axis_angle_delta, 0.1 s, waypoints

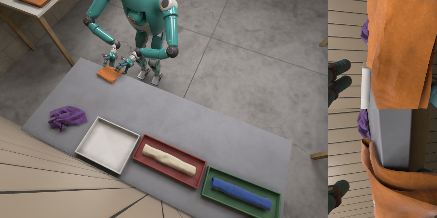R 582 -51 1, 97 22 -13, -14 3 -99, 86, tips 0 -52 146, 12 51 147, -12 52 147. L 577 58 4, 97 -21 -14, -14 0 -99, 79, tips 0 48 146, 12 -48 147, -12 -48 147. Base. Camera 1179 698 1116, -39 -16 -91, -42 91 2

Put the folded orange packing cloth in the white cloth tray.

right position: -0.4 0.0 0.2; rotation: -0.58 0.67 -0.46 1.1; gripper: 8.6; thumb: 0.0 0.0 0.0; index: 0.0 -0.1 0.0; middle: 0.0 -0.1 0.0
left position: -0.4 0.0 0.2; rotation: 0.63 0.77 0.05 0.9; thumb: 0.0 -0.1 0.0; index: 0.0 0.1 0.0; middle: 0.0 0.1 0.0
base: 0.1 0.0 0.0
